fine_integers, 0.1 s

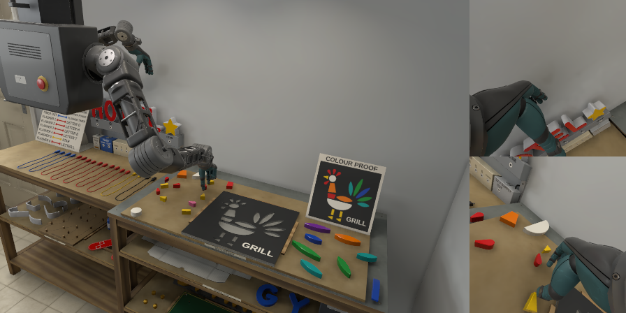R 366 -409 62, 0 -2 -100, 99 13 0, 30, tips 15 16 125, 15 78 126, 6 44 74, -10 41 66. L 540 61 481, 0 0 -100, -100 0 0, 96, tips 15 12 123, 21 -106 124, 4 -106 125, -13 -107 122. Base. Camera -759 -1003 737, 85 35 -38, 41 -91 7
36620,-40915,6241,20601,23527,-158,2952,1477,1610,12480,1470,7759,12573,608,4363,7439,-1005,4062,6620,54015,6131,48112,22208,-22203,0,9600,1512,1199,12309,2106,-10570,12422,400,-10624,12528,-1251,-10687,12156,0,0,0

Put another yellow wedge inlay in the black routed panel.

32889,-41884,5760,18496,25337,-75,3021,1487,1546,12479,1459,7787,12569,576,4379,7402,-1009,4089,6541,54071,6106,48135,22217,-22209,-2,9600,1512,1199,12309,2106,-10570,12422,400,-10624,12529,-1251,-10687,12156,2,8,3
